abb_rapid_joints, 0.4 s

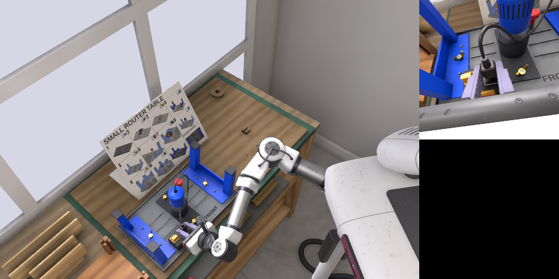R joints -48 103 -104 105 -136 98 114, 321 613 97, 67 55 -50, 64 -77 1, 25. Torso joints 617. Base. Camera -319 560 1392, 62 -6 -78, -14 -99 -4
MoveAbsJ [-47.6,102.6,-104.3,104.7,-136.5,97.8,114.1], vmax, fine, tool0;
g_MoveTo 24.8;
Set_torso [616.9];
Set_base [0.0,0.0,0.0];

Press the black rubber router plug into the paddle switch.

MoveAbsJ [-47.8,100.9,-106.2,104.0,-138.2,96.8,115.0], vmax, fine, tool0;
g_MoveTo 0.0;
